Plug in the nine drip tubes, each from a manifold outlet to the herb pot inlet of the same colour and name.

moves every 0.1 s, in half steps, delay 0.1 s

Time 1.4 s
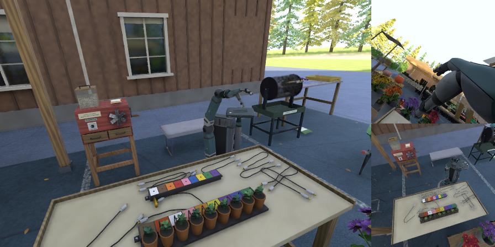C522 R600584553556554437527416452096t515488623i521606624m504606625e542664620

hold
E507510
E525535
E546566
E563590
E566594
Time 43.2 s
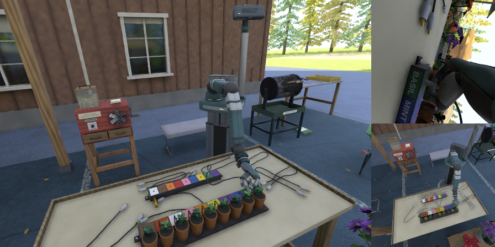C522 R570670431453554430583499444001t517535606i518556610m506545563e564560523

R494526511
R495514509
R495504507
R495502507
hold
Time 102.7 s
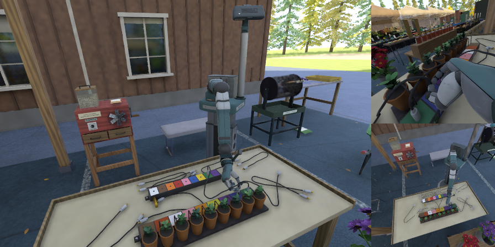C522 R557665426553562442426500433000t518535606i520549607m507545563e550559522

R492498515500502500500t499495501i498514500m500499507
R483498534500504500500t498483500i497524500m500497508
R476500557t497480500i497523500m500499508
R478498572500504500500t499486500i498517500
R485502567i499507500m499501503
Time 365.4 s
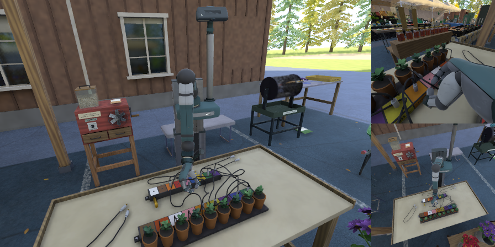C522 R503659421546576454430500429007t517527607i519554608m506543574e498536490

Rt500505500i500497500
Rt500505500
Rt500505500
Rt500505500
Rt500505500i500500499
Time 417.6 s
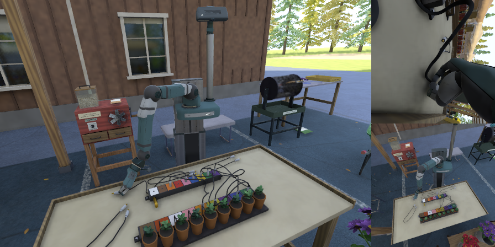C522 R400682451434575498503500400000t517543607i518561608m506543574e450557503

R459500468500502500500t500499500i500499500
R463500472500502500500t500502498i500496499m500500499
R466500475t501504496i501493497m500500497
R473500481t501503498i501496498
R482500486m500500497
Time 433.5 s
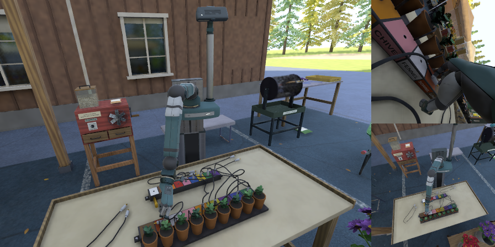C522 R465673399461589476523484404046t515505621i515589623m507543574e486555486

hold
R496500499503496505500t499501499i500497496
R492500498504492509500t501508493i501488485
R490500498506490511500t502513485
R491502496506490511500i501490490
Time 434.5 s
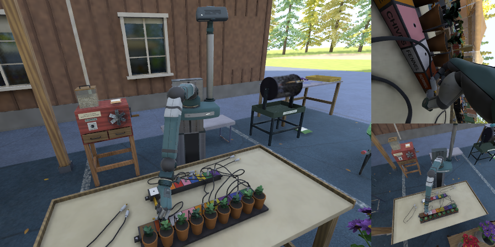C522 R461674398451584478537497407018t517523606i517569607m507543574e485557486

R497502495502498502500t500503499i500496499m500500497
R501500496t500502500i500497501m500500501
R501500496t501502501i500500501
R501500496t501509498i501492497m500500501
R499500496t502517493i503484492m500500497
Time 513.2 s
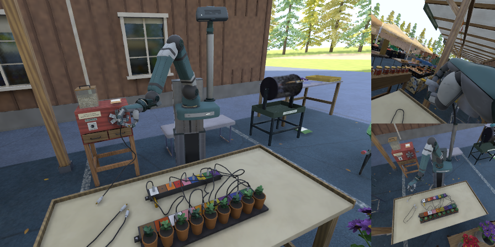C522 R431581436484575436438442448001t518535606i519556607m507545563e484492536

R588582529546462566500
R585580533542460565500
R583580534540458567500
R583576534540458567500
R581572534538456568500
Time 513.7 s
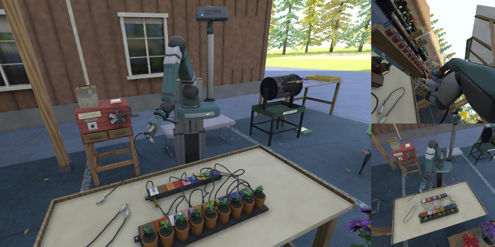C522 R452602445455578456498450414001t518535606i519556607m507545563e487494530

R579566534534454568500
R575560533530456565500t502519489i504482487
R567556531525458560500i504481487
R554562527519466549500t502520488i504480486
R541572522514474535500t502517490i504483488
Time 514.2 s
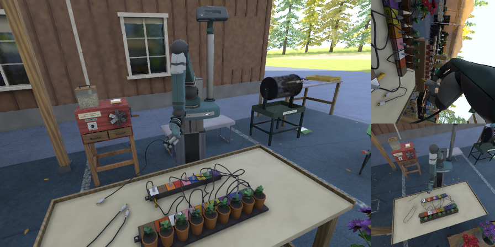C522 R469617454433556452551488415001t518535606i519556607m507545563e491500520

R525584517508484520500t501513493i502486492m500501498
R513594515504492509500t501509496i502490495
R508602514i502490494m500500499
R506604511m500500501
R504602509
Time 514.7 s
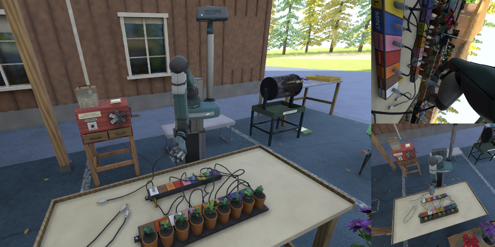C522 R474641458431550448560500420002t517534606i521556608m507545561e490520500

R506596503t502512493i500488492
R510584492500498500500t502510495i500490494
R514568480500496500500t502512494i500488493
R516546470500494500500t503514492i501487491
R516528469t502517490i501484490
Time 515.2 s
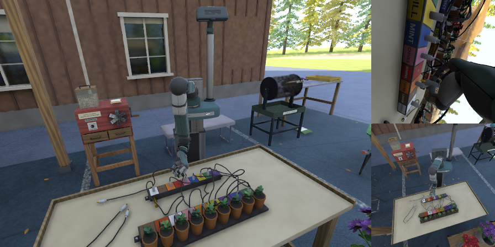C522 R476663456432550446562499421002t517534606i521556608m506546562e488545488

R512514480502496500500t503519488i502482488
Rt503521487i504481487
Rt503522487i504480486
hold
hold
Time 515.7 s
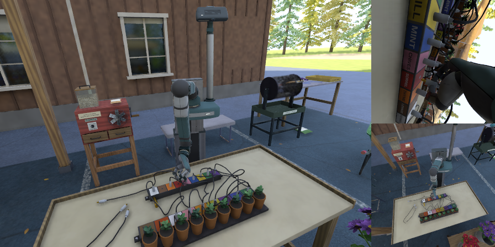C522 R478665453434550445564500423001t517535606i519556607m506546562e491548486

R495500493
R496500487500500502500
R497500485
hold
hold
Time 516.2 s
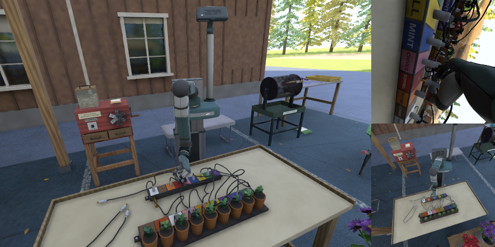C522 R479665450434550444564500423001t517535606i519556607m507546562e491548486

hold
hold
hold
hold
hold
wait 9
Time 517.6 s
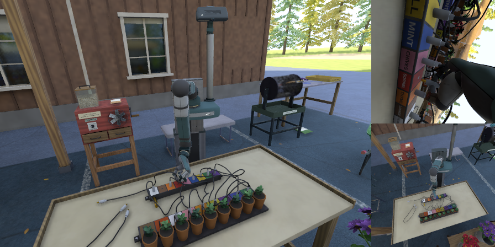C522 R478665450434550444564500423001t516535606i519556607m507546562e491548486

hold
hold
hold
hold
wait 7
R496506497496502497500
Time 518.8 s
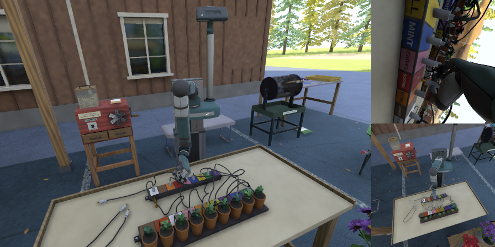C522 R478665450434550444564500423001t516535606i519556607m507546562e491548486

R497510493491504494500
R497510495
R498508498
R498508500t504520488i504481488
R498508500t503517491i503484491
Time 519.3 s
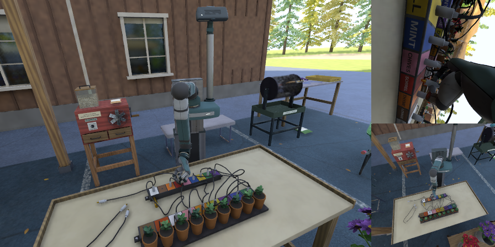C522 R478667450434550444563495422001t516535606i519556607m507546562e491551486

R501506504500500500500t502513494i502488494m500500499
R502504509t502512494
R504502513m500499500
R504504513t503514493i502485491m500500501
R502506509t503516491i502483489
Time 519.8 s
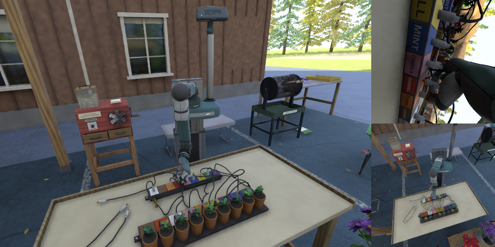C522 R479668451434550443563495422001t516535606i520557609m507545562e491553485

R501508504t504518490i503482488m500500501
Rt504520488i505480486
Rt504522486i505478484
hold
R502502502
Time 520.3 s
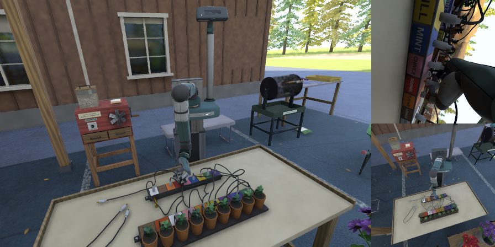C522 R479669452434550443563495422001t517535606i518557608m507545563e491554485

hold
hold
hold
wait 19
R502502502
R502508502
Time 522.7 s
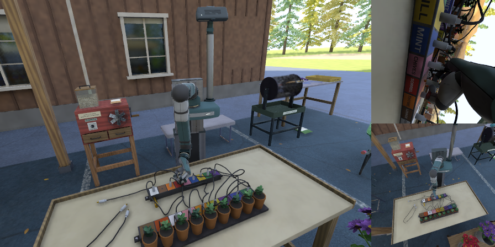C522 R479669452434550443563495422001t517535605i518557609m507545563e491554485

R502514502
R503520505
R503522507
R502526509
R500526508
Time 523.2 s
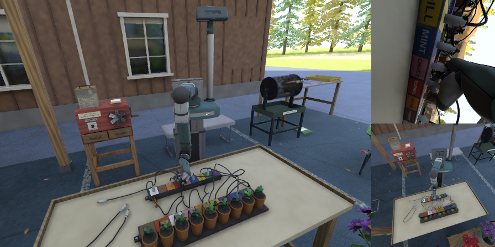C522 R479671452434550443563494422000t515536605i518557608m507545563e491556485

R500526508
R501522506
R501510504
R502500502
R502498502
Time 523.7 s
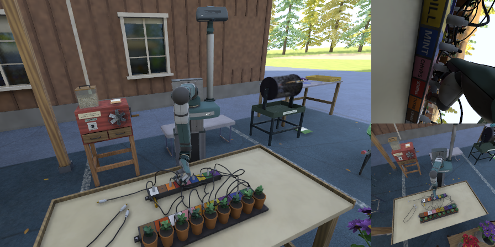C522 R479672452435551444562494422000t515536605i518557609m507545563e491557485

hold
hold
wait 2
Rt504518490i504481486m500499500
Rt502505498i501495494m500499504
Rt501490502i499512499m500500507
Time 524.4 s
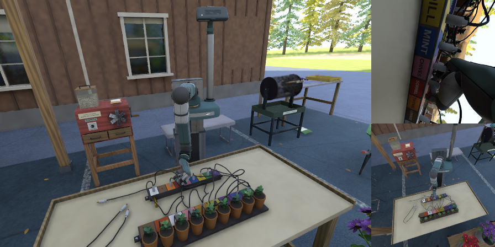C522 R479672452434550444563495422000t516536605i519557609m507545563e491557485

Rt499485502i498518499m500499509
Rt500482501i498519500m499499509
Rt500488501i498515499
Rt500495500i498509499m499500505
R500504498t500499500i499505499m500501505
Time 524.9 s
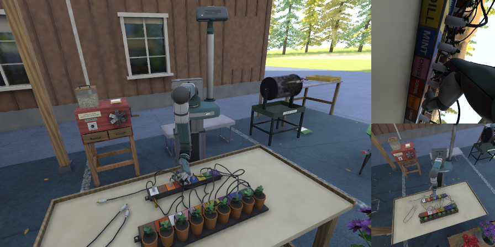C522 R479671452434550444563494422026t516519607i516577607m506543573e491556485

R506498503500498502500m500501505
R514484511500496502500i499500500m500501505
R526462521500494502500i500499501
R536432534500492502500i500496501
R529408530500494500500i500495501m500500499
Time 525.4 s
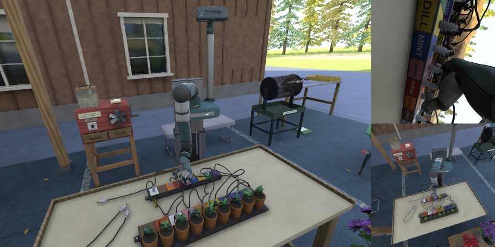C522 R482668454436550442564495424030t516518607i516581607m506544578e492553485

R509396514i501495500m500500497
R476404495502506498500
R441422480503516496500i500499500m500499497
R414448473505522495500
R396474472505526495500
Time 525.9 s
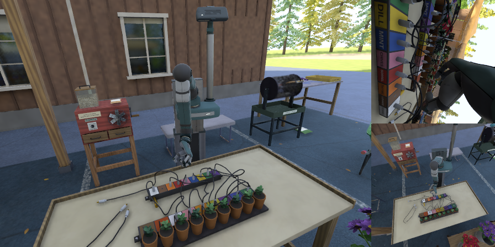C522 R480644457435552445562495422027t516518607i516576607m506544575e492527495

R389490472505526495500
R383498471505526493500
R383498473505526493500
R383498473505526493500
R381498473505524493500
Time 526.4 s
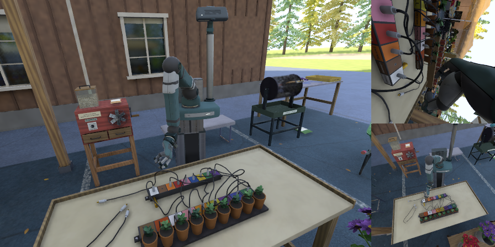C522 R452641450427558463543496410027t516518607i516576608m506543574e479520503

R381498471505522493500
R383498473505522493500
R383498473504520491500
R385500474503520493500
R385506474503518493500
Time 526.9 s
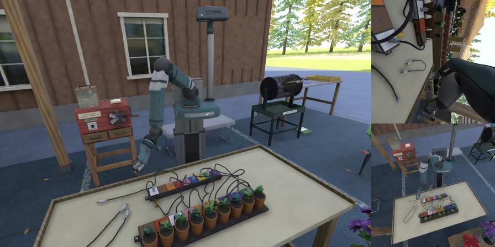C522 R421641443426565481523498403027t516518607i516576608m506543574e467522507

R393522475503516493500
R403544475503514493500
R415570477501512494500
R423594479501510496500
R430604482501508496500
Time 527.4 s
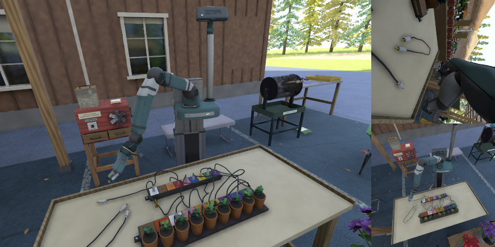C522 R394650437429570493509500400027t516518607i516576608m506543574e456536506

R436602483501508496500
R448586484501506496500
R463564489500504498500
R481536492
R497516495
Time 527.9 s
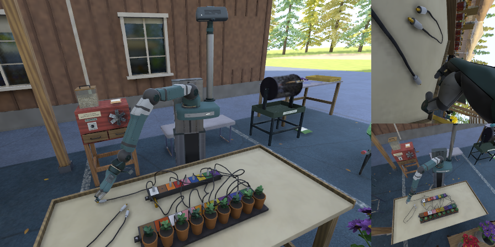C522 R378673433431573500502502400027t516518607i516576608m506543574e448563504

R502504498
hold
hold
R508506502t501512500i501488500
R513514505
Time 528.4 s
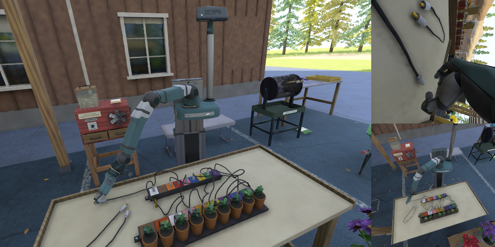C522 R378675433431572499502501400026t516518607i516576608m506543574e448566504

R513520505i501488500
R509522504i501492500
R506524503t501502500
R502524500t501504500i501495500
R500518500t500504500i500499500
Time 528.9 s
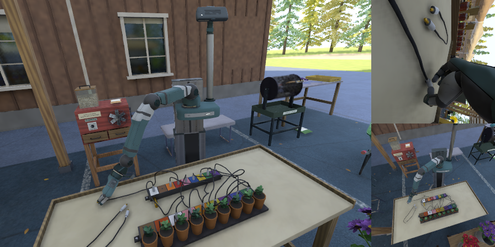C522 R380680434431573499503501400006t518531607i518560608m506543574e448568504

R500510500t500499499i501496499m500501499
R500504500t500500498i501494497m500500497
Rt500501497i501492496
R500502500t501503498i501495498m500500497
R500502500t501505498i501494498m500500497
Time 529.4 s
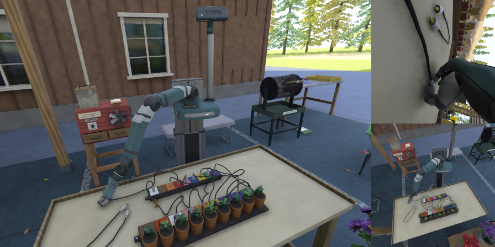C522 R380682434431573499503501400004t517531606i519557607m506543571e448571504

Rt501502499i501496499m500500497
Rt500502499i500495498m500500497
Ri501494497m500500497
Rt501503498i501493497m500500497
Rt501505497i502491496m500500497
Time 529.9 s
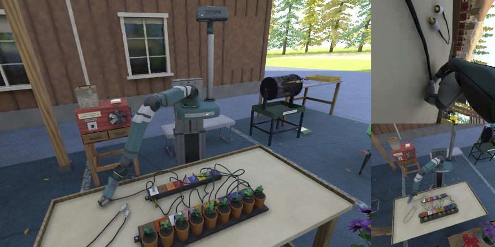C522 R380682434431573499503501400003t518533606i519557608m506543567e448571504

Rt502512493i503485491m500501498
Rt502519488i504479485
Rm500501499
R500500500t503521487i505477484
R502488500498502498500m500501499
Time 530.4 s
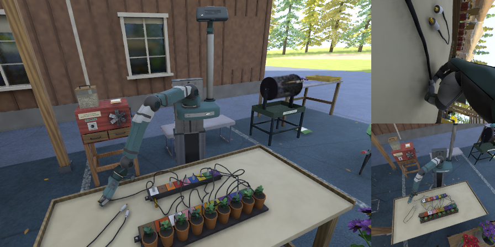C522 R380682434431573499503501400003t518533606i519557609m506544564e448571504

R506468501495506495500i505477483
R518438503487514485500t501518489i504480486m500501499
R531418508476522475500t500514491i503484489m500501498
R540406512470530468500t500511493i503487491
R546404513463536460500t500513492i503485490m500500499
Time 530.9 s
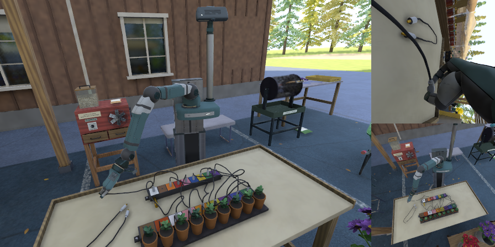C522 R386669435441581497490489401004t519533607i519557609m506546562e449558504

R550408514461538458500t501515491i504483488
R553412512462538456500t501518489i504481486m500499501
R555418511462536456500t501520487i505479484
R557424509460536456500t502522485i506478482
R558428507460536456500
